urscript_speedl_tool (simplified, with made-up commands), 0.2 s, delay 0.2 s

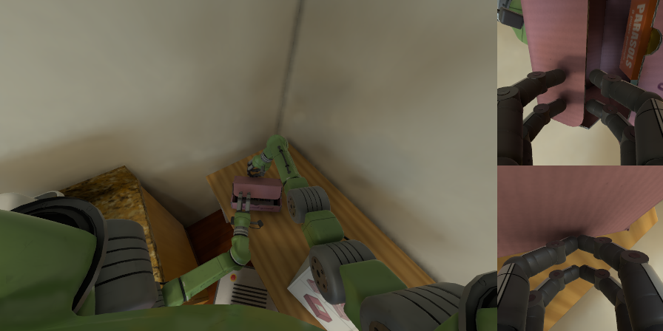R 18 743 501, -42 91 5, -90 -42 8, 0, tips 18 -8 144, 18 3 145, -18 4 145, -18 -7 145. L -17 720 347, 9 6 99, -1 100 -6, 23, tips 19 17 147, 18 -23 146, -18 -23 146, -18 15 147. Base. Camera 852, 0 80 59, 100 0 0

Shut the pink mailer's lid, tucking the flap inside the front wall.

right: speedl(in_tool([0.030, 0.010, -0.018, 0.00, 0.00, 0.00]), a=5)
right: rq_move(255)
right: set_thumb([0.003, 0.022, -0.012])
right: set_index([0.000, -0.031, -0.020])
right: set_middle([0.000, -0.035, -0.016])
right: set_ring([0.000, 0.040, -0.018])
left: speedl(in_tool([-0.004, 0.011, -0.004, -0.72, -0.01, 0.02]), a=5)
left: rq_move(169)
left: set_thumb([0.000, -0.010, 0.001])
left: set_index([0.000, -0.006, -0.002])
left: set_middle([0.000, 0.000, 0.000])
left: set_ring([0.000, -0.021, 0.006])
set_base([0.000, 0.000, 0.00])
